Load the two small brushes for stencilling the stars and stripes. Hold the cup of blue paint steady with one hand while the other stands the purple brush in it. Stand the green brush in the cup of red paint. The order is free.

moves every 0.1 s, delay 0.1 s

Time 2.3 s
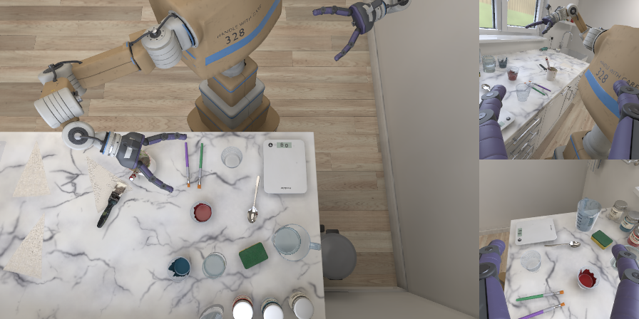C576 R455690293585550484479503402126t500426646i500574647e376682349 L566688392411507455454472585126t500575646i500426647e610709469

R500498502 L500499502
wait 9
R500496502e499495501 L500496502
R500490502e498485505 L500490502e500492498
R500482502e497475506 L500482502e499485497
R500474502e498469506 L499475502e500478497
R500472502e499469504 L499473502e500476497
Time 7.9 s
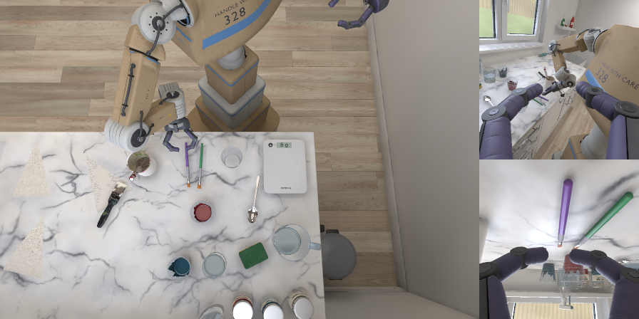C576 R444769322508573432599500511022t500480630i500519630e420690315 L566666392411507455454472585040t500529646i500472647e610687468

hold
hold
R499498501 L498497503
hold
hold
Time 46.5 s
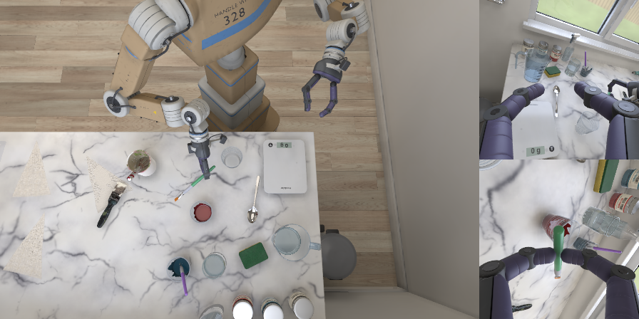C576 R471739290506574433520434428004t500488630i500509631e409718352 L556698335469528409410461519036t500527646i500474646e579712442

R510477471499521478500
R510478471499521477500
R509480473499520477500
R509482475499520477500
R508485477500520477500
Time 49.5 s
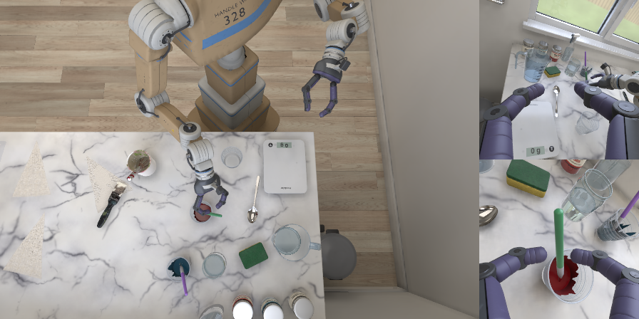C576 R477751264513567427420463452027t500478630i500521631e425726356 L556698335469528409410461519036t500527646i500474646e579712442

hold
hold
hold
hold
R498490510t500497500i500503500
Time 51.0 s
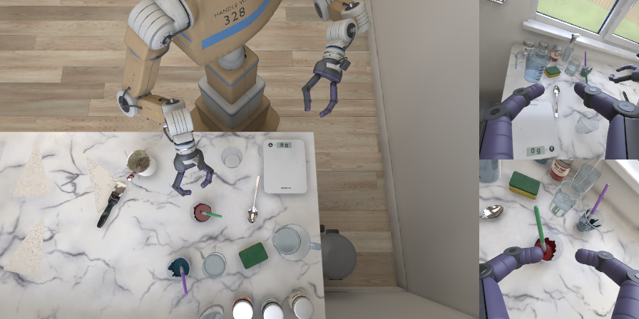C576 R465724278513567427420464452035t500474630i500525631e413720354 L556698335469528409410461519036t500527646i500474646e579712442

hold
hold
hold
hold
hold
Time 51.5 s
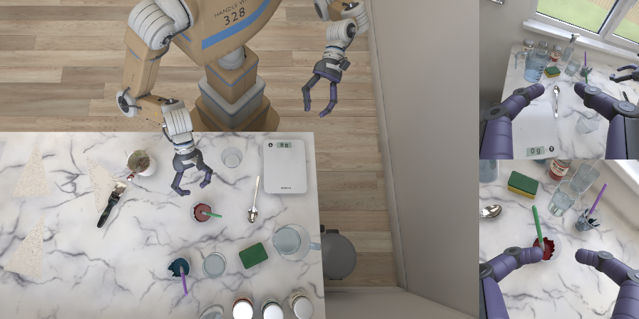C576 R465724278513567427420463452035t500474630i500525631e412720354 L556698335469528409410461519036t500527646i500474646e579712442

hold
hold
hold
hold
hold
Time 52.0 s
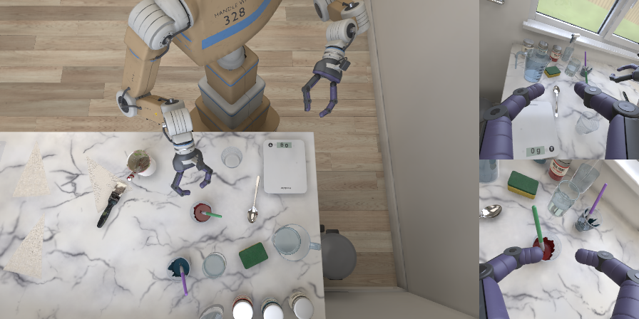C576 R465724278513567427420463452035t500474630i500525631e412720354 L556698335469528409410461519036t500527646i500474646e579712442

hold
hold
hold
hold
hold
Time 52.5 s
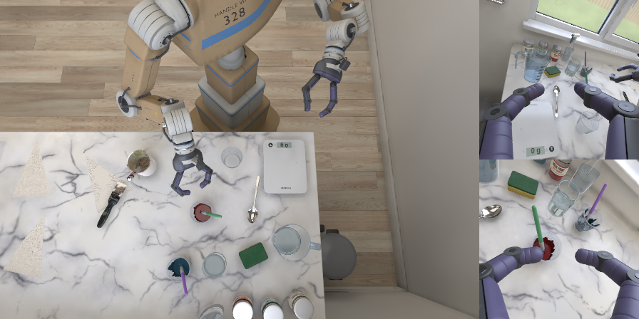C576 R465724278513567427420463452035t500474630i500525631e412720354 L556698335469528409410461519036t500527646i500474646e579712442

done
